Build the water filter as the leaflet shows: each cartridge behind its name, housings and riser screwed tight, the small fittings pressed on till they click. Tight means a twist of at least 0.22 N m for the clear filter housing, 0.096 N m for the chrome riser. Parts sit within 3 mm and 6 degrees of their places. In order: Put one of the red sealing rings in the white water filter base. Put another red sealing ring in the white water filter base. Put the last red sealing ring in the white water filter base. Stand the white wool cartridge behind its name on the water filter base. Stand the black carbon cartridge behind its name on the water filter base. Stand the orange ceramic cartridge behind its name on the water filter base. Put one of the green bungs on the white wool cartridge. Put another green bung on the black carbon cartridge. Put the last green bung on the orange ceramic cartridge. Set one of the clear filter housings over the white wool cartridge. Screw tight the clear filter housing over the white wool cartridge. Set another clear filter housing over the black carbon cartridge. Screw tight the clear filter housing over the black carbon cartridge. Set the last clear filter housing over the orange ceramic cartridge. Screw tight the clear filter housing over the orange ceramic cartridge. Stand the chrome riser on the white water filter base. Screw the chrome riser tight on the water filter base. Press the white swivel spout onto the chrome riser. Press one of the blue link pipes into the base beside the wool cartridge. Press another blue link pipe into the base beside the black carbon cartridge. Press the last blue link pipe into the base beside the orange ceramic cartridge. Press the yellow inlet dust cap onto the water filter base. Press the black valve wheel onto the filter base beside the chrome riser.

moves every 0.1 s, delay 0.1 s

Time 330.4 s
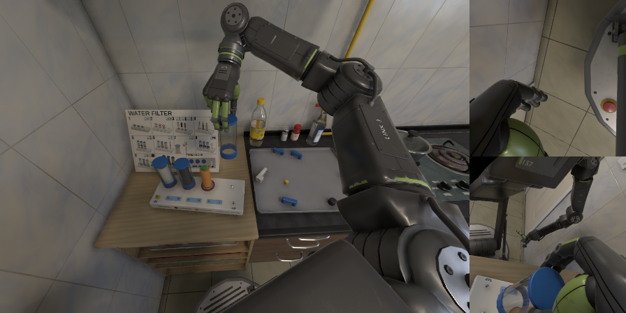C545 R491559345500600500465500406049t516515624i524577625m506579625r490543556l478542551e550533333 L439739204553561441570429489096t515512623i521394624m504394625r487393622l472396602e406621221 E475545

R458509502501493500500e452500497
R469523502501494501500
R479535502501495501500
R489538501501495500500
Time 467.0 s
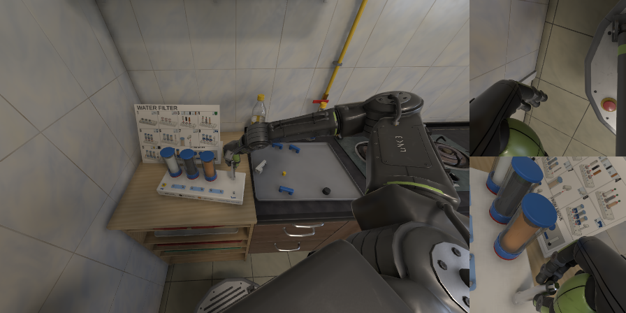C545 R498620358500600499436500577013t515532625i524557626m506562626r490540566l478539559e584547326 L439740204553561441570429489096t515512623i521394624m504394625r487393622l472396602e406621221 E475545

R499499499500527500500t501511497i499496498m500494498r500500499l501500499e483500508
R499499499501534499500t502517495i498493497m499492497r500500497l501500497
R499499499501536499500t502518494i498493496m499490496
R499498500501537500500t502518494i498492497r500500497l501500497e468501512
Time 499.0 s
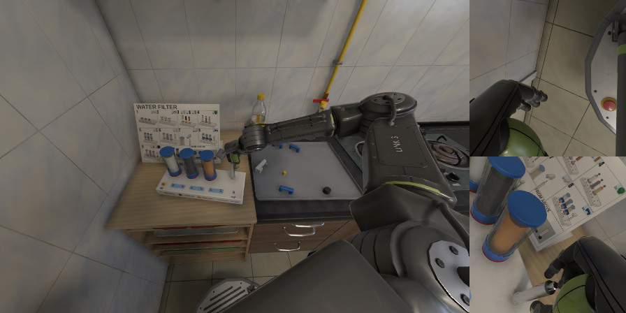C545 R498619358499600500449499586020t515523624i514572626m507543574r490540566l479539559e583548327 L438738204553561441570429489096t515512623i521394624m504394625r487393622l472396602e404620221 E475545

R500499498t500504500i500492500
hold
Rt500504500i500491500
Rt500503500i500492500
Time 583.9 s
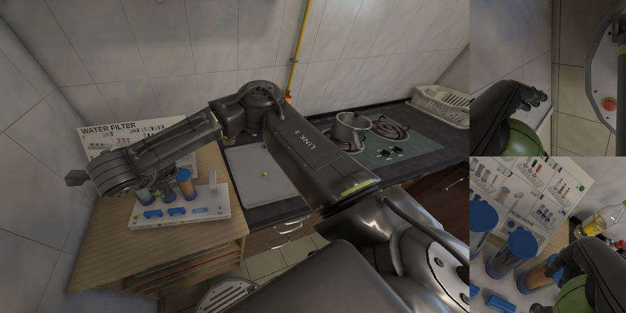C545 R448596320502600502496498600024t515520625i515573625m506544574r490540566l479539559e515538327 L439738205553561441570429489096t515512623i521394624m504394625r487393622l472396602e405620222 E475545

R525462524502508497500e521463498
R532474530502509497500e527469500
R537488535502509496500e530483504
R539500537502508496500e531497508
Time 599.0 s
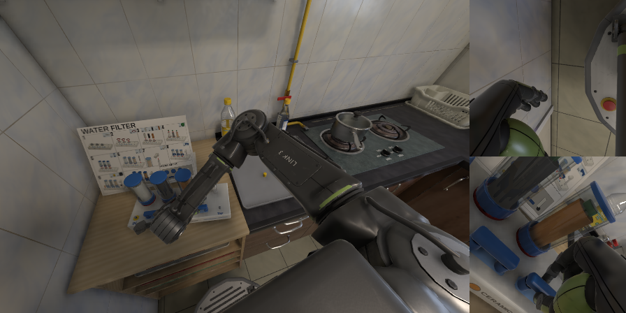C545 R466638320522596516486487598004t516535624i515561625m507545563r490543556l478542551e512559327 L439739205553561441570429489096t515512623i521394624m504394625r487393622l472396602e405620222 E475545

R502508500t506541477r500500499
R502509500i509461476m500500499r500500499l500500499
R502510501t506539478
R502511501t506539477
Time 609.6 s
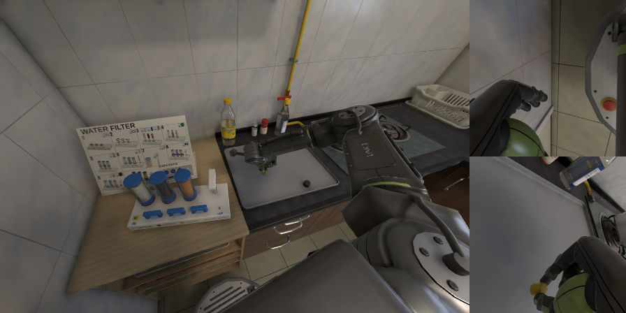C545 R537643369523597489545500589002t515534624i516558625m507544569r490540561l479539555e575557330 L439738204553561441570429489096t515512623i521394624m504394625r487393622l472396602e405620221 E475545

R491448495499491500500m500500497r500501497l500500498
R486447493499489500500e507474495
R480449490500487499500m500500497r500501498l500501498
R473452487500485499500
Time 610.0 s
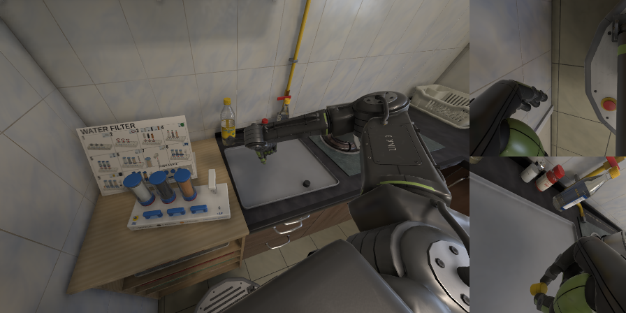C545 R532621367524597492531500595002t515534624i516558625m507544565r490541558l479540553e581548328 L438738205553561441570429489096t515512623i521394624m504394625r487393622l472396602e404620222 E475545

R466458484499483500500
R461465482499483500500t502516495m500501499r499501499l500501499
R456473480499483500500e476484506
R452479478500483500500e471484507
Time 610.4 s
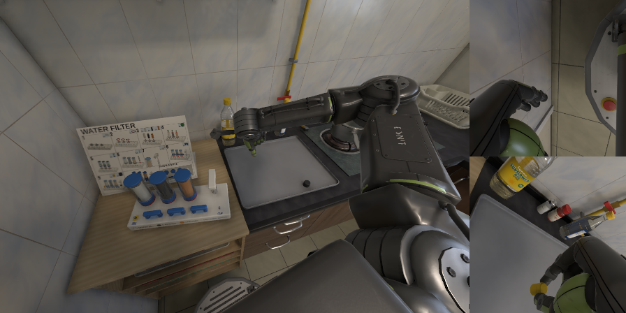C545 R515604360526597499504500600003t515534624i517558625m507544563r490542556l478541551e575538329 L438738205553561441570429489096t515512623i521394624m504394625r487393622l472396602e405620222 E475545

R450485477500483500500r500502499e467486507
R450491476500484500500
R450495476500485500500
R450498477499485500500
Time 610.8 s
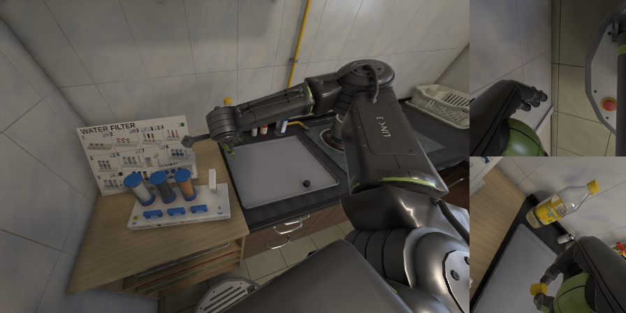C545 R493599351526596506480500598003t515534624i517558625m507545563r490543556l478541551e560534332 L439738205553561441570429489096t515512623i521394624m504394625r487393622l472396602e405620222 E475545

R449499477499485501500e458498503
R450499476500486501500e458496500
R450499476500486501500e458498498
R450500476500485500500e457501496
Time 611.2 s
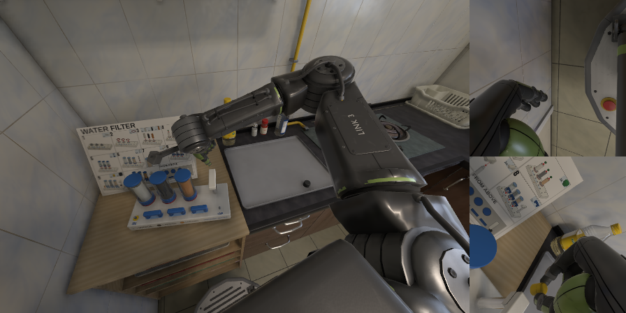C545 R471599341524597510459500591003t515534624i517558625m507545563r490543556l478541551e542532332 L439738205553561441570429489096t515512623i521394624m504394625r487393622l472396602e405620222 E475545

R450499477500486500500t503517495e458501494
R451499477500486501500e460503492
R450499477500486501500e461504490
R451499477501487501500e461505488
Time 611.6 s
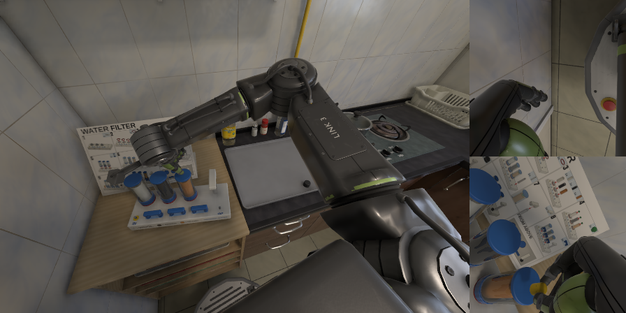C545 R449599332522597515441501581003t516534624i516558625m507545563r490543556l478541551e524533329 L439738205553561441570429489096t515512623i521394624m504394625r487393622l472396602e405620222 E475545

R451499476501487501500e462505486
R452499477500487501500e464508485
R451501477500487501500e465522486
R452505477500488501500e466534486
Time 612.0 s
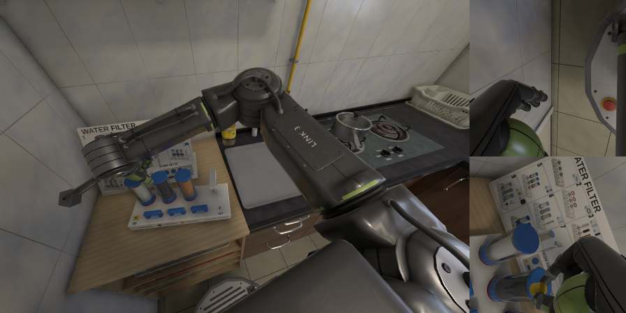C545 R430599324519597518428501570003t516534624i516558625m507545563r490543556l478541551e511536324 L439739205553561441570429489096t515512623i521394624m504394625r487393622l472396602e405621222 E475545

R455513478500488501500e468545485
R460522480500487501500e472547484
R470534485500487501500e482543486
R481542490501489501500e490541489
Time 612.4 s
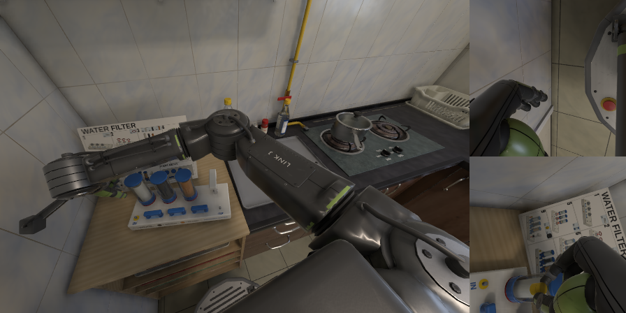C545 R409609315515597521415501553003t516534624i516558625m507545563r490543556l478541551e496557316 L439739205553561441570429489096t515512623i521394624m504394625r487393622l472396602e406621222 E475545

R492548495501492501500e496546491
R499549498e502546492
R502542500500498501500e503536493
R503532500e503529493
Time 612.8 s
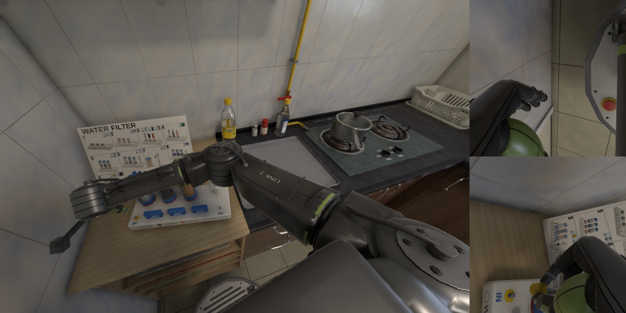C545 R407627314513597522412501547003t516534624i516558625m507545563r490543556l478541551e495571314 L439739205553561441570429489096t515512623i521394624m504394625r487393622l472396602e405620222 E475545

R502516500e502517495
R502505499e500507497
Re499502499
hold
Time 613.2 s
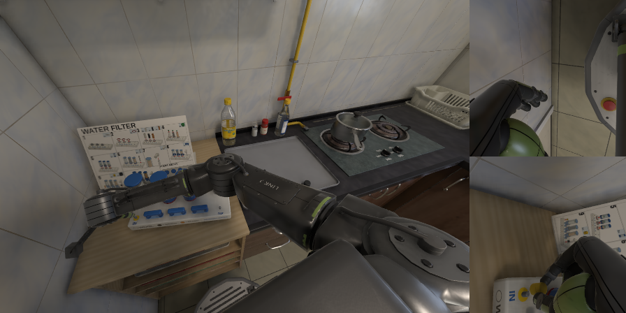C545 R407634314512597523412500547003t516534624i516558625m507545563r490543556l478541551e496579312 L439739205553561441570429489096t515512623i521394624m504394625r487393622l472396602e406621222 E475545

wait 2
R501498500
hold
R502498500
hold
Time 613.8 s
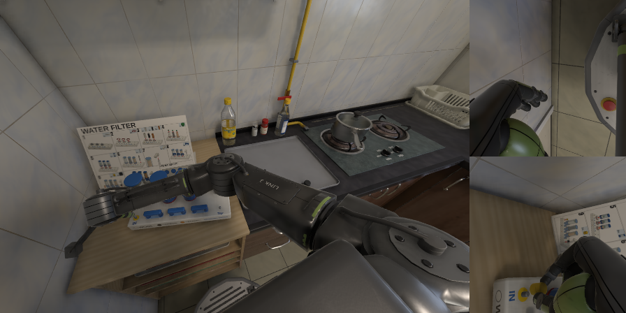C545 R407633314512597523412500547003t516534624i516558625m507545563r490543556l478541551e496578312 L439738205553561441570429489096t515512623i521394624m504394625r487393622l472396602e405620222 E475545

hold
hold
R502500500
R504501500
R505503500
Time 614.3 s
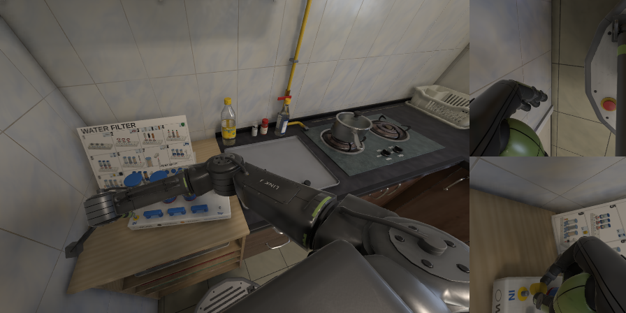C545 R407634314512597523412500547003t516534624i516558625m507545563r490543556l478541551e497579312 L439738205553561441570429489096t515512623i521394624m504394625r487393622l472396602e405620222 E475545

R504504500
R503504500
R502504500
R502504499
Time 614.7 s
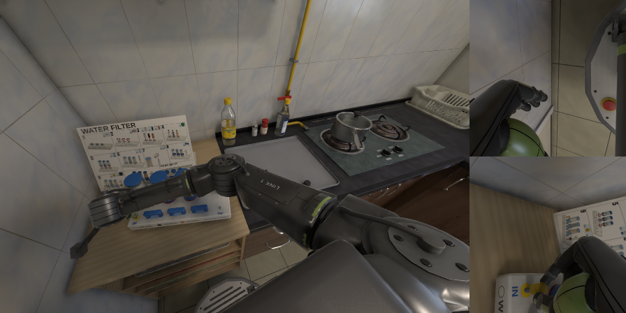C545 R408636314512597523412500547003t516534624i516558625m507545563r490543556l478541551e497580312 L439738205553561441570429489096t515512623i521394624m504394625r487393622l472396602e405620222 E475545

R502504499
R501504499
R501505500
R501505499
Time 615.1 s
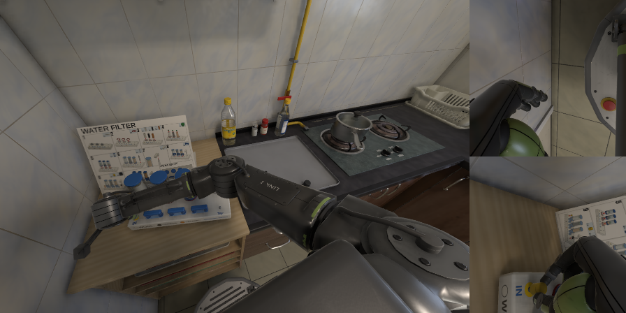C545 R408638314512597523412500547003t516534624i516558625m507545563r490543556l478541551e497581312 L439738205553561441570429489096t515512623i521394624m504394625r487393622l472396602e405620222 E475545

R502504499
R502502499
hold
R501500499
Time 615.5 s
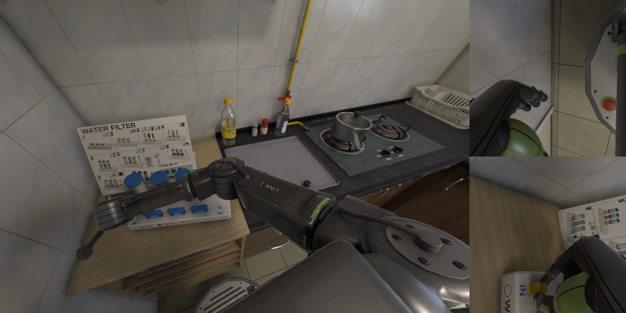C545 R408640314512597523412500547003t516534624i516558625m507545563r490543556l478541551e497582311 L439738205553561441570429489096t515512623i521394624m504394625r487393622l472396602e405620222 E475545

hold
hold
R502502499t504528488i504473488r500500501
R502504499t506540477i508461476
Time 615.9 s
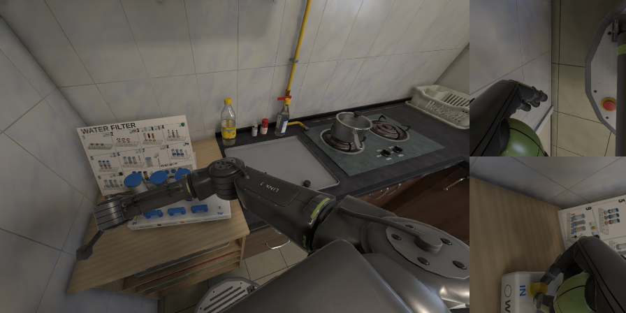C545 R408640314512597523412500547002t516534624i517558626m507545563r490543556l478541551e497582311 L439738205553561441570429489096t515512623i521394624m504394625r487393622l472396602e405620222 E475545

R502507499t507542475i508459474
R501508499i509458473
R501508499r500500499
R501509500
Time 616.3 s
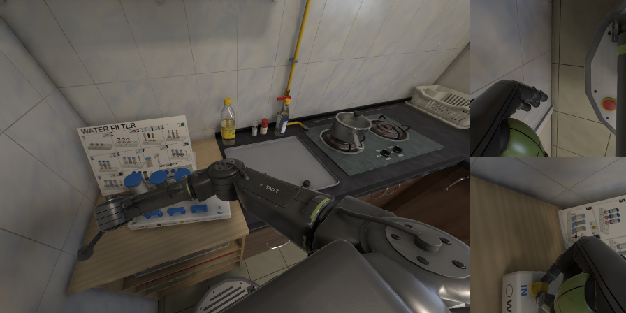C545 R408640315512597523412499547000t514536623i516559626m507545563r490543557l478541551e497582311 L439738205553561441570429489096t515512623i521394624m504394625r487393622l472396602e405620222 E475545

R501510500t507540477
hold
hold
hold
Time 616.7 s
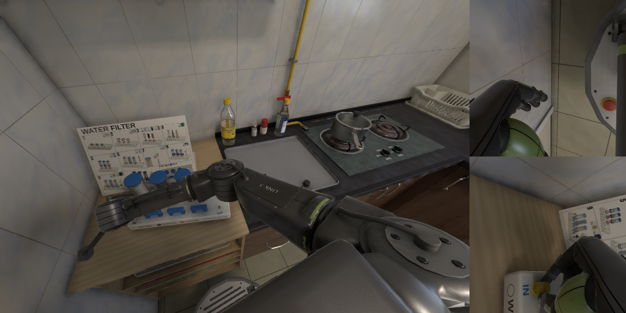C545 R408642316512596524412499547000t507547619i516555624m507545563r490543556l478541551e497583311 L439738205553561441570429489096t515512623i521394624m504394625r487393622l472396602e405620222 E475545

R501505494t513529483i509460474
Rt511519488i507469478
Rt511520488i507470479
R503498495500500500500
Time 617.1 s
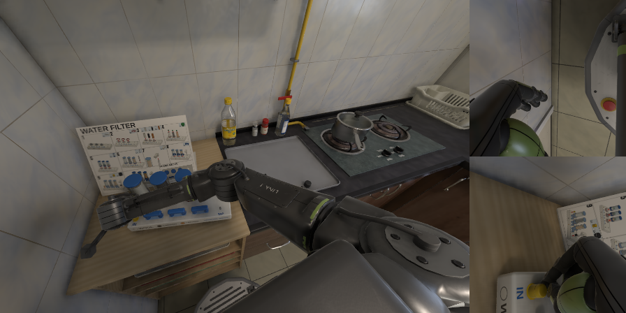C545 R408642316512596524412499547000t509555616i518546622m507545563r490543556l478541551e498583310 L439738204553561441570429489096t515512623i521394624m504394625r487393622l472396602e406620221 E475545

R503498493499500500500i507469478
Rt511521487
R503499493499499500500
Rt510518490i506473482m500500498r500501498l500501499
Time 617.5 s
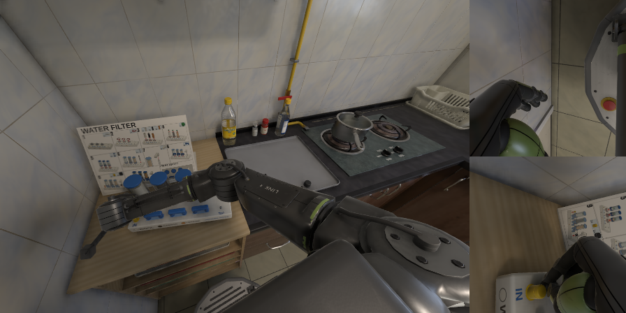C545 R408642316512596524412499548000t509555616i518545622m507545563r490543556l478541551e498583310 L439738204553561441570429489096t515512623i521394624m504394625r487393622l472396602e406620221 E475545

R502498499500500500500t508511494i505479488m500501498l500501498
Rt507504498i504486494m500501498r500501498
Rt506498501i503493499m500501498r499501498l500501498
Rt505491504i502502502m500501498r499501498
Rt504489504i500504502m500499500r500500501l500500501
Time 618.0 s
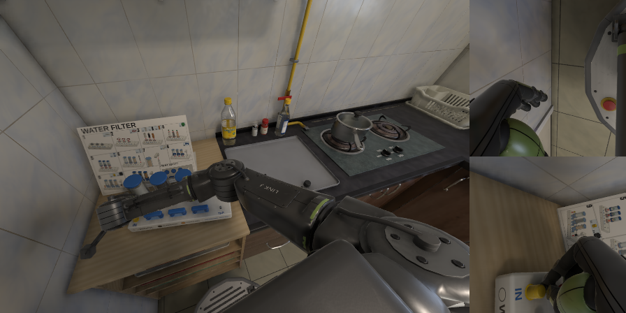C545 R408642316512596525412499548000t510551618i521546624m507547561r490544554l478543548e497583311 L439738205553561441570429489096t515512623i521394624m504394625r487393622l472396602e405620222 E475545

Rm500498503r500499503l501498504
R502498498t504495501i499501500m500498505r500498505l501498505
R501496499t506513495i503484492m500498505r500498504
R501496500t509527486i506469479
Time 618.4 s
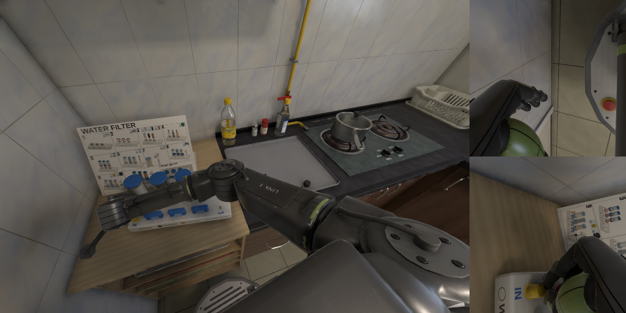C545 R408641316512596524412499548000t509546619i519548625m507545564r490542558l478541552e497583311 L439738205553561441570429489096t515512623i521394624m504394625r487393622l472396602e405620222 E475545

Rt511531481i509466473m499500500r500501499l500501500
Rt511527483i509468475m500501498l500501499
Rt511523486i508471477m500501498r500501498
R502498499500500500500i507472478m500500498
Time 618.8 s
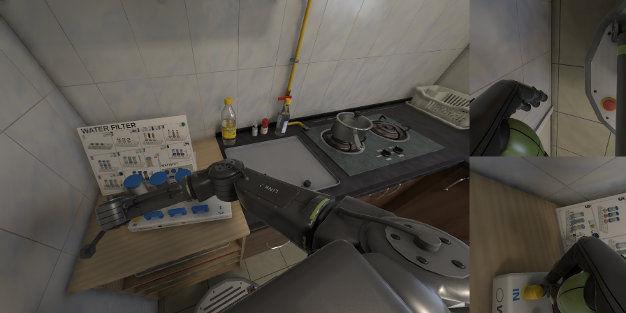C545 R408641316513596526412499548000t509555616i518541621m506545565r490543557l479542551e498583310 L440738205553561441570429489096t515512623i521394624m504394625r487393622l472396602e406620222 E475545

hold
hold
Rt510522486i507473478l499500500
Rt510521487i508474478
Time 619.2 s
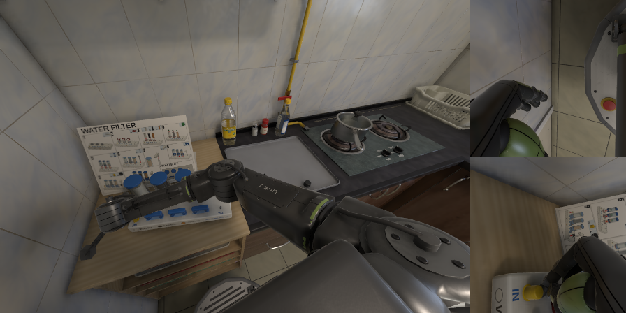C545 R408642317513595527412498548000t509555616i519541621m506546564r490543557l479542551e497583310 L439738205553561441570429489096t515512623i521394624m504394625r487393622l472396602e406620222 E475545

Rt508510495i505485487m500499501r500500501l500499501
Rt505487506i501510500m500499504r500497504l500499503
Rt503471509i499527503m500498506r500497507l500497507
Rt503470508i499529504m500499505r500499507l500498508
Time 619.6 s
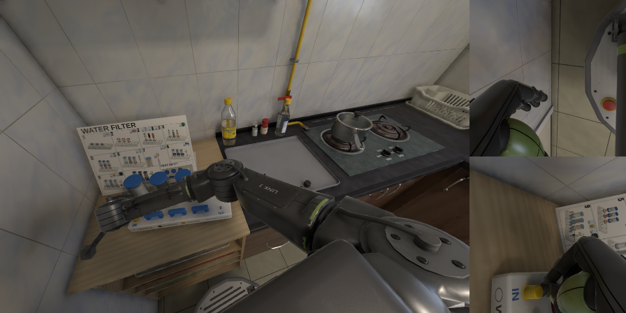C545 R408642316513595527412499548000t508552618i519545619m506545567r491541559l479540552e497583310 L439738205553561441570429489096t515512623i521394624m504394625r487393622l472396602e406620222 E475545

Rt504476506i500522504m500500505r500500505l500499507
Rt502491501i499507501m500499505l500501505
Ri499501501r499500501
R502498502t501500500i498499501
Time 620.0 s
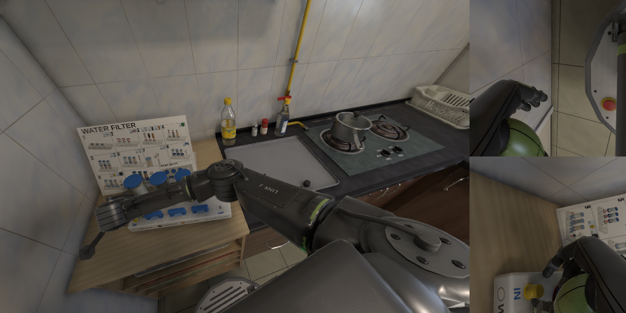C545 R408641316513596526412499548018t512524625i518570624m506544574r491540566l479539560e497583311 L439738205553561441570429489096t515512623i521394624m504394625r487393622l472396602e405620222 E475545

R502492501499500501500t501500500
R502486501498500501500
R502483500t501500499
R502484498i499500500
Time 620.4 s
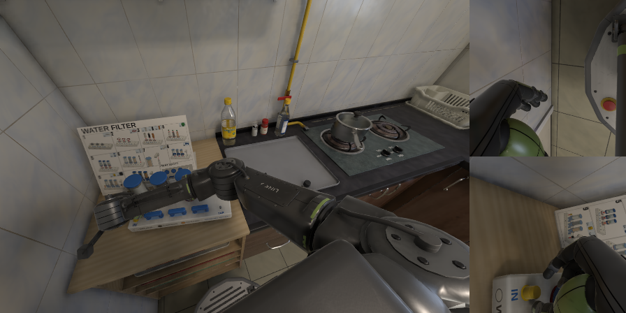C545 R408638316512596524412499547018t513524625i516570625m506543575r490540566l479539561e498581312 L439738205553561441570429489096t515512623i521394624m504394625r487393622l472396602e405620222 E475545

R501486496t502501499i499499501l499500500
R500489493
R499493494l500500499
R500496497
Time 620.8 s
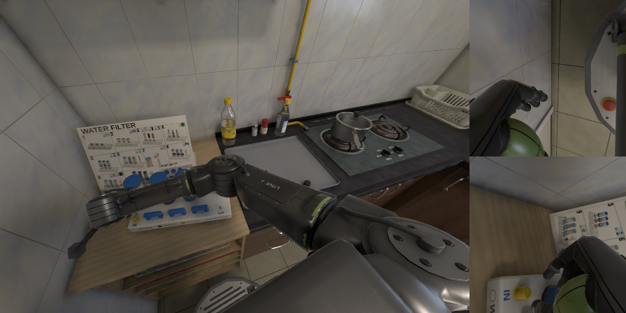C545 R408633314512596524412499548017t515525624i515569626m506543575r490540566l478539561e497580312 L439738205553561441570429489096t515512623i521394624m504394625r487393622l472396602e405620222 E475545

Rl501500499
hold
hold
hold
R502500499
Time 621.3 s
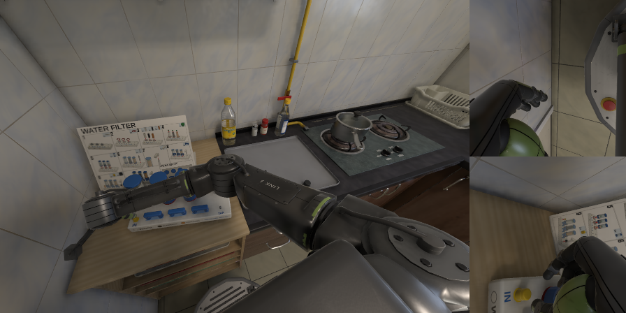C545 R407633314512596524412499547016t515525624i515569626m506543575r490540566l479539560e497579312 L439738205553561441570429489096t515512623i521394624m504394625r487393622l472396602e405620222 E475545

R502500498
hold
hold
hold
R501486500
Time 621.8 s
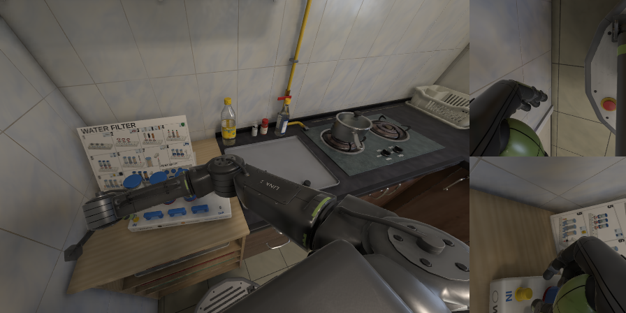C545 R408633313512596524412499547016t515525624i515569626m506543575r490540566l479539560e497580312 L439738205553561441570429489096t515512623i521394624m504394625r487393622l472396602e405620222 E475545

R501471500
R501457500e497478506
R502451500499500500500e497472507
R508450502498499500500e504464513
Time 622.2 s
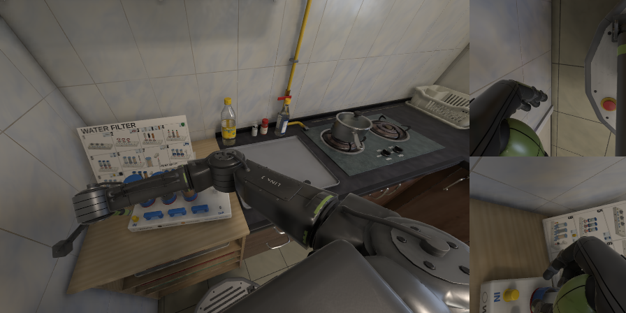C545 R407620313511596524412499547016t515525624i516569626m506543575r490540566l479539560e496571315 L439738205553561441570429489096t515512623i521394624m504394625r487393622l472396602e405620222 E475545

R517455504498497500500e515473518
R530464507497495501500
R542473510496495501500
R550482513496495501500
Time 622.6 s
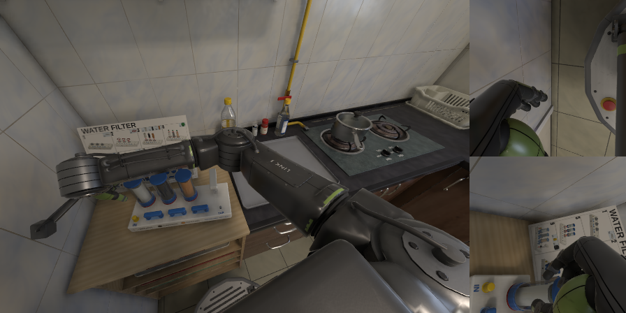C545 R417602315509597521410499543016t515525624i515569626m506543575r490540566l479539560e508564324 L439738205553561441570429489096t515512623i521394624m504394625r487393622l472396602e406620222 E475545

R553491513496495501500
R555497513496496501500
R555499513496495500500e558504517
R555500513496495500500
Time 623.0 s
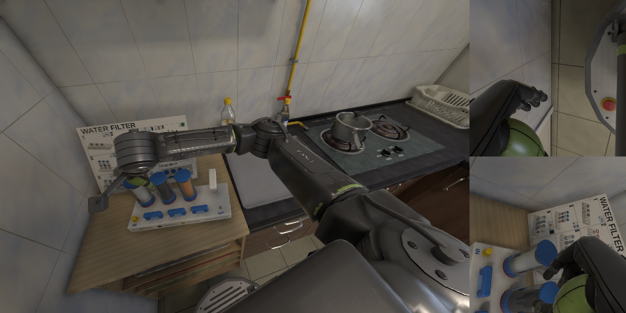C545 R439599321505598517407498536016t515525624i515569626m506543575r490540566l479539560e531566333 L439738205553561441570429489096t515512623i521394624m504394625r487393622l472396602e405620222 E475545

R555500513496495501500
R556500513496495501500
R556500514495494500500
R555499514495494500500
